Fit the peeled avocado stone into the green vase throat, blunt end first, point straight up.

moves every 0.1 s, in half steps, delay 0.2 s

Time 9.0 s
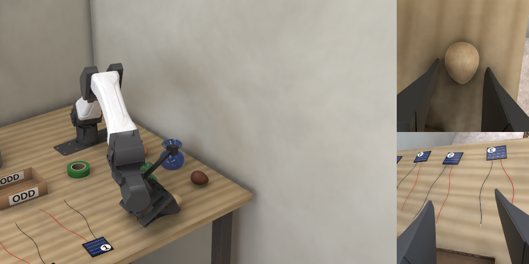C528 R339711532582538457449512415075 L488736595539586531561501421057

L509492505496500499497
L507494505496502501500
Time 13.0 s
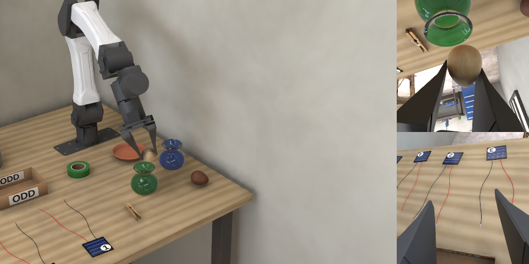C528 R339711532582538457449512415075 L471712614539579453591476535036

L498482500446460502500
L503482495460470500500
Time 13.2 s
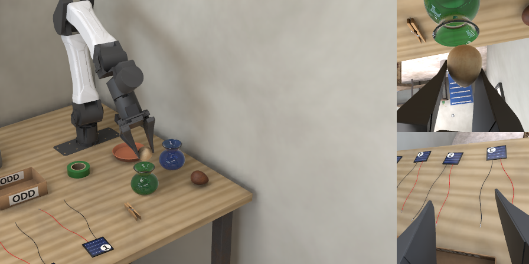C528 R339711532582538457449512415075 L470712615544573447586482547036

L509484493
hold
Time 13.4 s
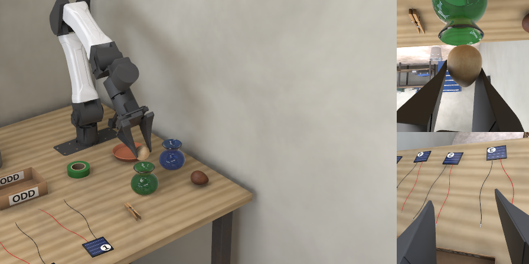C528 R339711532582538457449512415075 L469712616547568443583488554036

hold
L506496497489496494500
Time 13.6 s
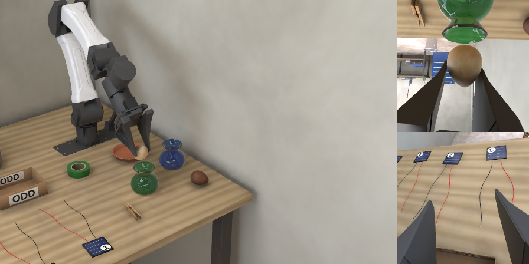C528 R339711532582538457449512415075 L469711615548566442582490557036

L502502498488500490500
L504506497483502482500
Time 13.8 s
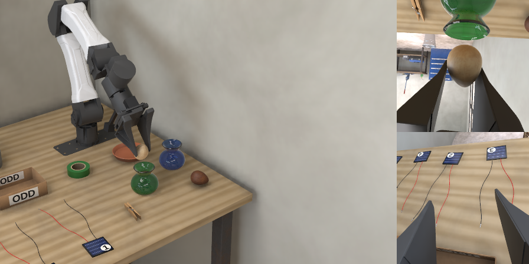C528 R339711532582538457449512415075 L469711615549564441581492558036

L507504493476502475500
L515500490467500468500
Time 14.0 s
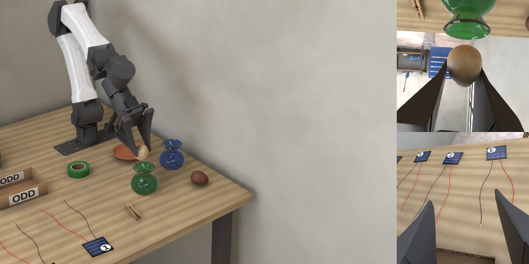C528 R339711532582538457449512415075 L469712615549563440581492558036

L516494486462500463500
L516488482458500464500
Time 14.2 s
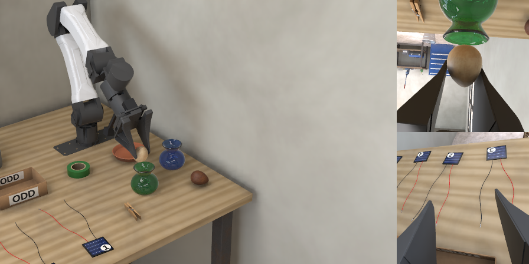C528 R339711532582538457449512415075 L468714616551560438581491558036

L515486480461500465500
L514490484468498472500
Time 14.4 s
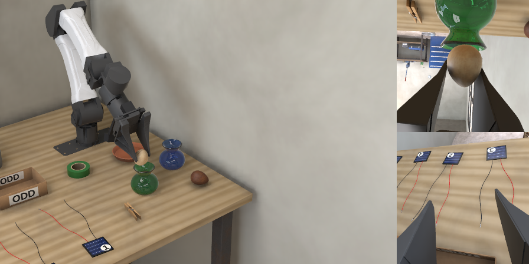C528 R339711532582538457449512415075 L469716616554552434580490559036

L514492488475498477500
L512488488
